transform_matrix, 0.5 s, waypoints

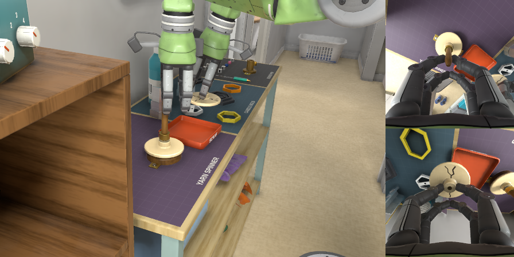R 518 -6 98, 24 9 -97, -36 93 0, 19, tips 19 -17 146, 18 18 146, -18 6 142, -18 -6 142. L 471 151 115, 0 -1 -100, 66 -75 1, 6, tips 19 8 146, 18 -14 146, -18 -5 144, -18 4 145. Camera 83 694 386, 48 -76 -43, -83 -55 5
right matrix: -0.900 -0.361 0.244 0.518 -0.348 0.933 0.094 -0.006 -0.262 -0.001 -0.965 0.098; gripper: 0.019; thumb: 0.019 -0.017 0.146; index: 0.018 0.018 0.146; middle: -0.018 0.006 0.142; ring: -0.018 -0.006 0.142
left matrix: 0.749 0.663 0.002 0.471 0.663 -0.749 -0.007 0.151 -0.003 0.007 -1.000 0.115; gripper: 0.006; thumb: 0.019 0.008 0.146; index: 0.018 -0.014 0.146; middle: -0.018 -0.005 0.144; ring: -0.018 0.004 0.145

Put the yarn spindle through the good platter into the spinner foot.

right matrix: -0.900 -0.361 0.244 0.518 -0.348 0.933 0.093 -0.005 -0.262 -0.001 -0.965 0.098; gripper: 0.004; thumb: 0.018 -0.001 0.139; index: 0.020 -0.006 0.135; middle: -0.018 -0.005 0.137; ring: -0.018 0.005 0.137
left matrix: 0.903 -0.429 0.000 0.466 -0.429 -0.903 -0.005 0.173 0.003 0.004 -1.000 0.115; gripper: 0.000; thumb: 0.019 -0.025 0.123; index: 0.018 0.034 0.109; middle: -0.018 0.036 0.110; ring: -0.018 -0.036 0.110
